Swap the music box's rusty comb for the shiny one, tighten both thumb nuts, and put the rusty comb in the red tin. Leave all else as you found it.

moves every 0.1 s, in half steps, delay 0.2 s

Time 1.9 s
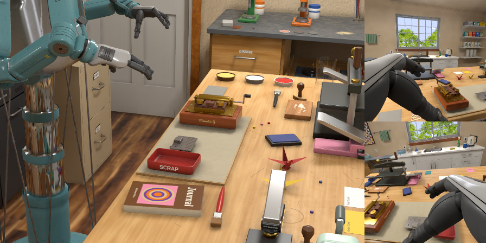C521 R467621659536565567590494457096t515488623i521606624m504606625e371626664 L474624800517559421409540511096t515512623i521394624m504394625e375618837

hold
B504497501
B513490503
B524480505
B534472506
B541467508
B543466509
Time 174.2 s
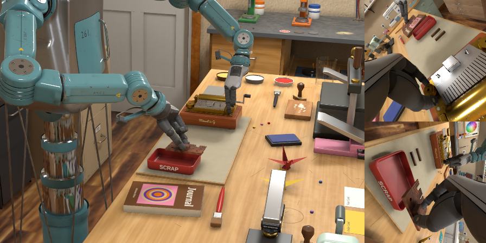C521 R505660625554582480527506596008t516530624i516562626m507545563e408607590 L544669720500600500524500597012t515473625i515434626m506456574e502584775

Lt500493497i501507497m500500498
Lt501489496i502511496m500500497
Lm500500497
Lm500500497
Lm500500497
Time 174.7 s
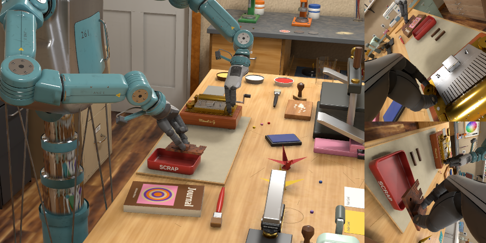C521 R505660625554582480527506596008t516530624i516562626m507545563e408607590 L544669720500600500524500597010t515472624i516436625m507456572e502584775

Lm500500497
hold
Lm500500497
L500498500
L500486500m500500497
L500472500e501486519
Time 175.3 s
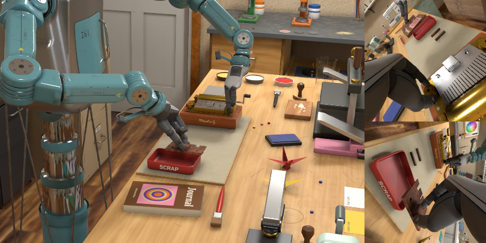C521 R505660625554582480527506596008t516530624i516562626m507545563e408607590 L544669720500600500524500597010t515472624i516436625m507456567e502584775

L497456500m500500497e501478529
L491448501e500470534
L474462502e498472541
L460484502
L461494501498502501500
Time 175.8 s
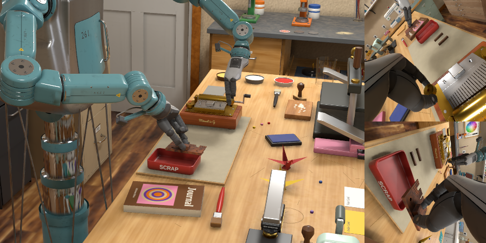C521 R505660625554582480527506596008t516530624i516562626m507545563e408607590 L542659720500600500524500597010t515472624i516436625m507456563e502577782

L471498501
L486500501
hold
hold
L500504500
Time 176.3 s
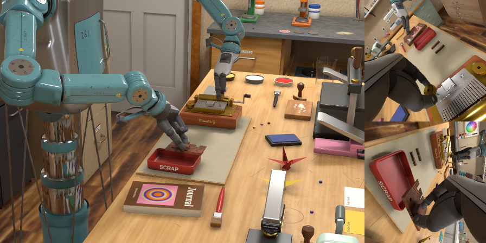C521 R505660625554582480527505596008t516530624i516562626m507545563e408608590 L535658720500600499525501597010t515472624i516436625m507456563e501575787

L500508500
L500510500
L500510500
L500510500
L500512500
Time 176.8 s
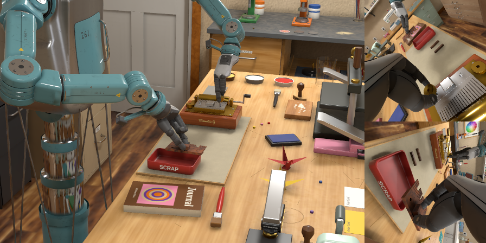C521 R505660625554582480527506596008t516530624i516562626m507545563e408608590 L535660720500600499525501597010t515472624i516436625m507456563e501576786

L500512500
L500512500
L500510500
L500506500
hold
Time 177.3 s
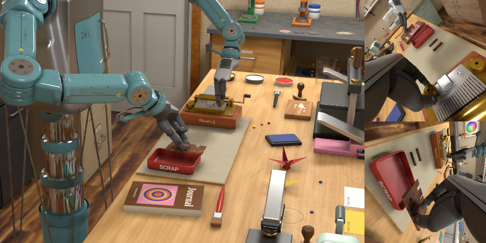C521 R505660625554582480527506596008t516530624i516562626m507545563e408608590 L535663721500600499525501597011t515472624i516437625m507456563e501578786

hold
Lt501494498i501506498m500500501
Lt500503500i500497500m500500502
Lt500504500i500495500m500500503
Lm500500503
Rt502514496 Lt501502500i499498500
Lm500500502
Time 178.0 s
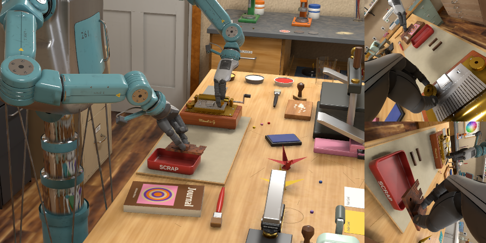C521 R505660625554582480527506596008t516530624i516562626m507545563e408608590 L535664720500600499525501597016t515475624i516433625m507456566e501579786

Lt502500500i499501500
Lt501496500i500504500m500500502
Lt501491499i501509499
Lt500487498i502513498
Lt498488497i502512497
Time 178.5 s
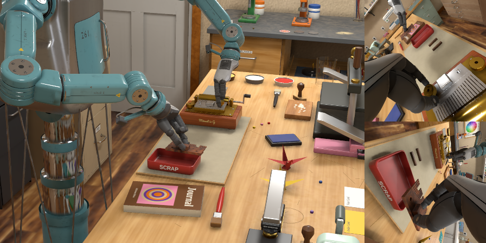C521 R505660625554582480527506596008t517530624i516562626m507545563e408608590 L535664720500600499525501597012t517474624i515436625m507456568e501579786

Lt497489497m500500501
Lt497489498i503511497
Lt496488498i504511497
Lt496487497i505512496
Lt495486497i504513496
Lt496485497i503513496
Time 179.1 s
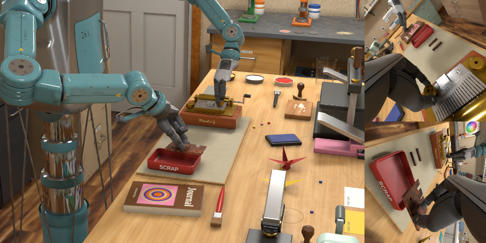C521 R505660625554582480527506596008t517530624i516562626m507545563e408608590 L535664721500600499525501597010t513472624i519437625m507456569e501579786

Lt498484498i502513497
Li500513497
Lt496496500i503502500
Lt495499500i504499500
Lt495501500i504498500
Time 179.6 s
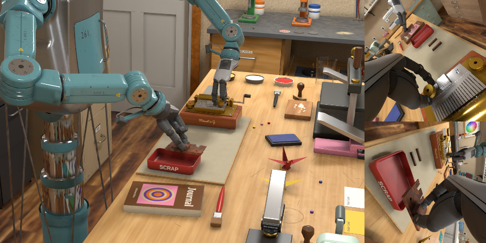C521 R505660625554582480527506596008t517530624i516562626m507545563e408608590 L535664721500600499525501597003t503468624i528442626m507456570e501578786

R500498500 L500502500t500503500i501496500
Lt507507500i494493500
Lt514508500i487492500
Lt515506500i485494500
Lt511501499i490500499
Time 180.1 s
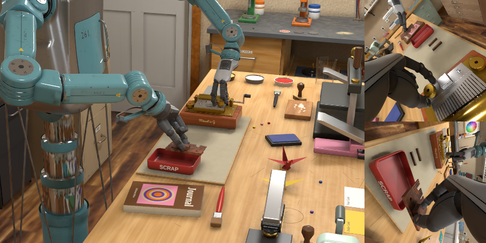C521 R505660625554582480527505596008t517530624i516562626m507545563e408608590 L535664721500600499525501597011t504472625i527436626m507456570e501579786

Lt505494498i496507498
Lt502488498i501512498
Lt501487498i502512498
Lt498489498i502511498
Lt497489497i502511497
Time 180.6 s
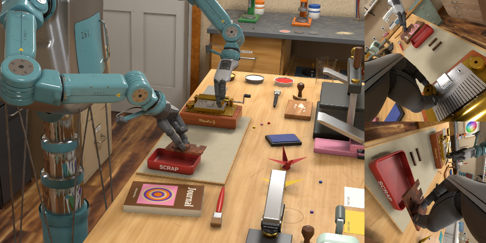C521 R505660625554582480527506596008t517530624i516562626m507545563e408608590 L535664721500600499525501597011t516472624i516436625m507456569e501579786

Lt496489497i503511497m500500501
Lt496488497i505512496
Lt496487497i505513496
Lt496486498i504513497
Lt498485498i502513497
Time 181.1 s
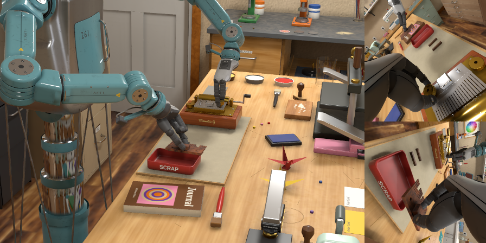C521 R505660625554582480527506596008t517530624i516562626m507545563e408608590 L535664721500600499525501597010t511472624i520438625m507456570e501579786

Lt500485498i501513497
Lt502485498i499513496
Lt496498500i503501500
Lt495501500i504497500
Lt497503500i502496500
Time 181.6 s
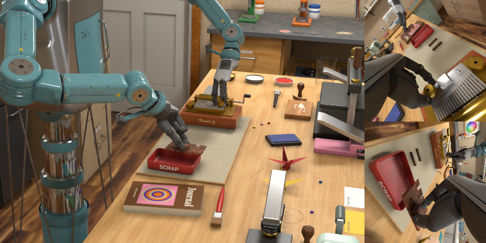C521 R505660625554582480527506596008t517530624i516562626m507545563e408608590 L535664721500600499525501597002t503467624i529443625m507456570e501579786

Lt504506500i497493500
Rt500514496i502483494 Lt511508500i490492500
Lt515507500i485493500
Lt513503499i488497500
Lt508497499i494504499
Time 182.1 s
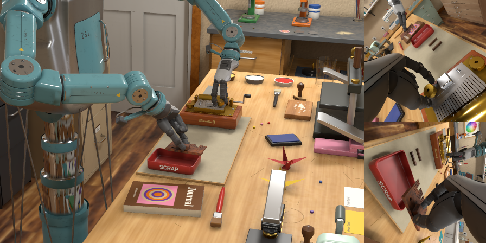C521 R505660625554582480527506596008t516530624i516562626m507545563e408608590 L535664721500600499525501597013t507474625i524434625m507456570e501579786

Lt503490498i499510498
Lt501487498i501513498
Lt498489498i502512498
Lt497489497i502511497
Li503511496
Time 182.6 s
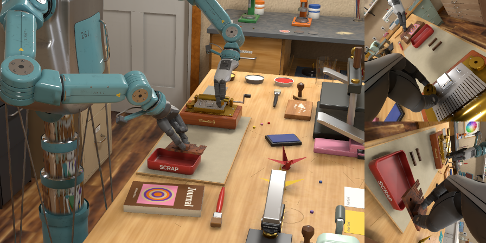C521 R505660625554582480527506596008t516530624i516562626m507545563e408608590 L535664721500600499525501597011t516472624i515437625m507456570e501579786

Lt496488497i504511496
Lt495487498i505512497
Lt496486498i505513497
Lt497485498i504513497
Lt499485498i502513497
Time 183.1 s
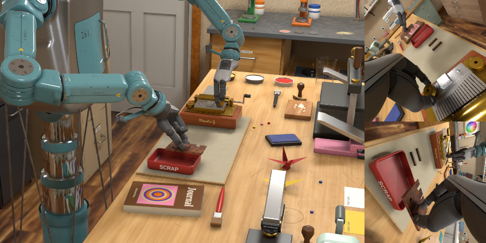C521 R505660625554582480527506596008t516530624i516562626m507545563e408608590 L535664721500600499525501597009t510471624i521438625m507456570e501579786

Lt500485498i499513497
Lt496497500i503502500
Lt495500499i504499499
Lt496501499i504497499
Lt501504500i499495500
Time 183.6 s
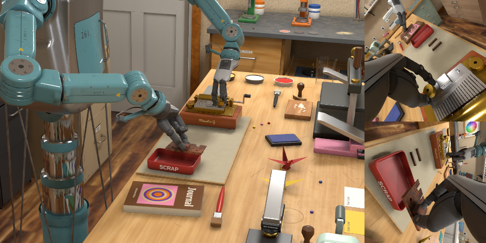C521 R505660625554582480527506596008t516530624i516562626m507545563e408608590 L535664721500600499525501597003t501468625i529442626m507456570e501579786

Lt508508500i492492500
Lt515508500i486492500
Lt515506500i486495500
Lt510500500i492501500
Lt504492499i497508499
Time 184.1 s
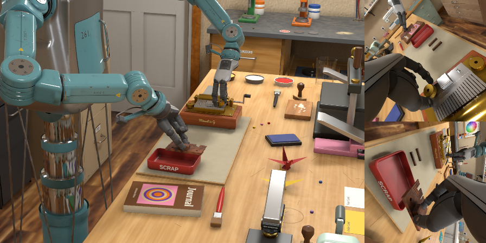C521 R505660625554582480527506596008t516530624i516562626m507545563e408608590 L535664721500600499525501597015t510475624i521433625m507456570e501579786

Lt501487498i501513498
Lt498488497i502512497
hold
Lt497489497i503511497
Lt497488498i504511497
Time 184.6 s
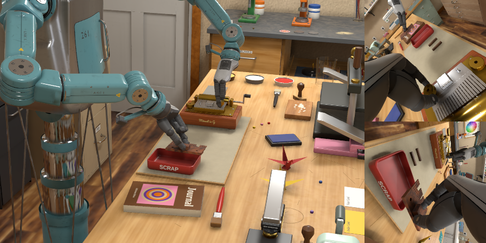C521 R505660625554582480527506596008t516530624i516562626m507545563e408608590 L535664721500600499525501597010t516472624i516437625m507456570e501579786

Lt496487497i505512496
Lt496486497i504513496
Lt497485497i503513496
Lt498485498i502513497
Lt500485498i501513497
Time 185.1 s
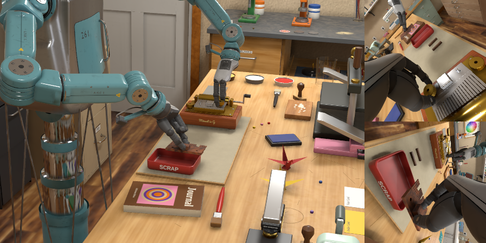C521 R505660625554582480527506596008t516530624i516562626m507545563e408608590 L535664721500600499525501597008t508471624i523438625m507456570e501579786

Lt496496500i503503500
Lt496499500i504500500
Lt495501500i504498500
Lt499503500i501496500
Lt505506500i495493500
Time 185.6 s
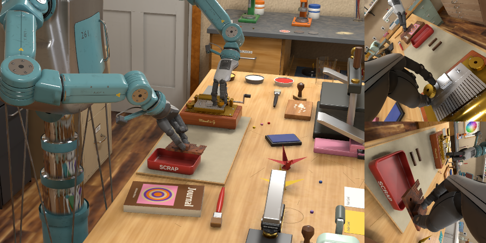C521 R505660625554582480527506596008t516530624i516562626m507545563e408608590 L535664721500600499525501597004t500468624i531442625m507456570e501579786

Lt513508500i488492500
Lt516507500i485494500
Lt512502499i489498499
Lt506495499i495505499
Lt502489498i500511498
